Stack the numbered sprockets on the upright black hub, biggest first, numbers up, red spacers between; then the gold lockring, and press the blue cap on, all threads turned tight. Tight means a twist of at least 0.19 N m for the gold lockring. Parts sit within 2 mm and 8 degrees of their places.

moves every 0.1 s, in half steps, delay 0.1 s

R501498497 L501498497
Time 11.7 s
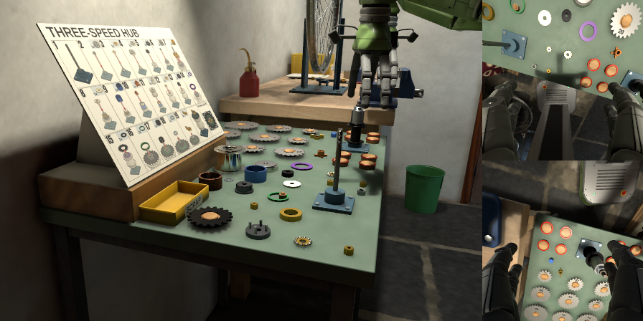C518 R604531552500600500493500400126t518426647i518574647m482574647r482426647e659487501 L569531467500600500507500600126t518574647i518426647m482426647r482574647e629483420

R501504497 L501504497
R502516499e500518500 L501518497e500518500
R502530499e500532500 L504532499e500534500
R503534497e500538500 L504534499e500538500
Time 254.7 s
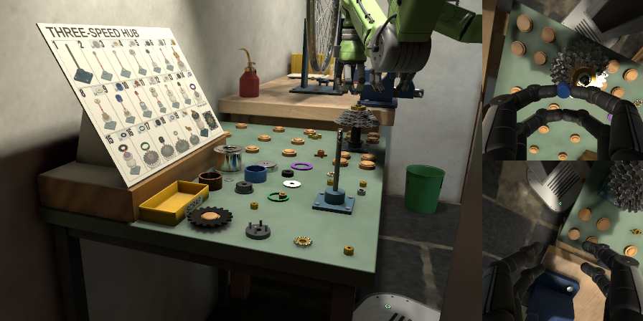C518 R618537565500600500401500487056t519464647i518536647m482536646r482464646e673495516 L578539536500600501504501400012t518515631i518487631m482494630r482506630e584505464

L505510477
hold
L500502500
hold
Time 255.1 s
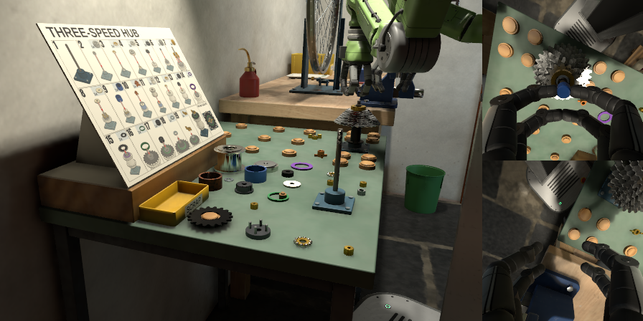C518 R618537565500600500401500487056t519464647i518536647m482536646r482464646e673495516 L580540529500600500504500400012t518515631i518487631m482494630r482506630e584505458

hold
L498504499
L497508501
L499510502
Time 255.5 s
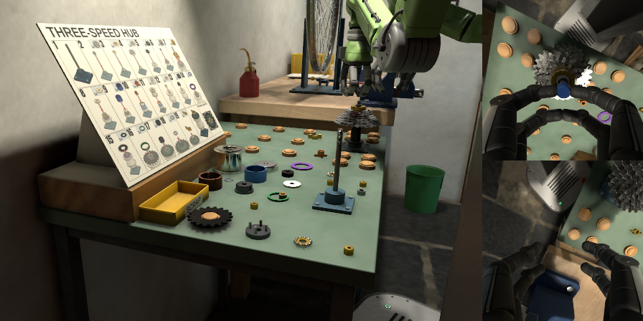C518 R618537565500600500401500487056t519464647i518536647m482536646r482464646e673495516 L580540529500600500504500400012t518515631i518487631m482494630r482506630e584505458

L500510500
L500508500
L498508499
L501510498
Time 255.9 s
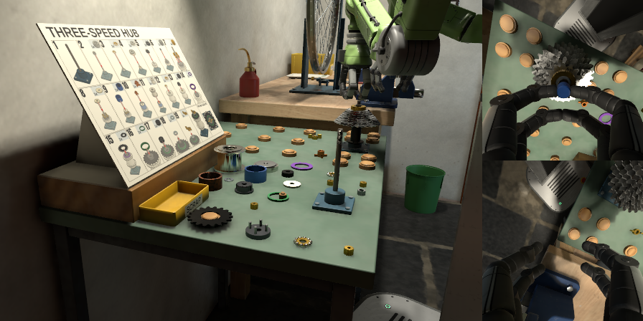C518 R618537565500600500401500487056t519464647i518536647m482536646r482464646e673495516 L579542530500600500504500400012t518515631i518487631m482494630r482506630e584507458

L501510498
L500510500
L500508500
Le500482488
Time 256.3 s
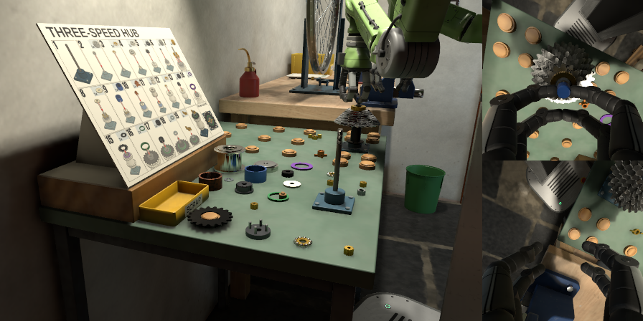C518 R618537565500600500401500487056t519464647i518536647m482536646r482464646e673495516 L579545530500600500504500400012t518515631i518487631m482494630r482506630e584508458

Le500478488
Le500478488
Le500478488
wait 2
Lt500496498i500508496m500505497r500495497
Lt500499499i500503499m500502499r500498499
Lt500501500i500499500m500499500r500501500
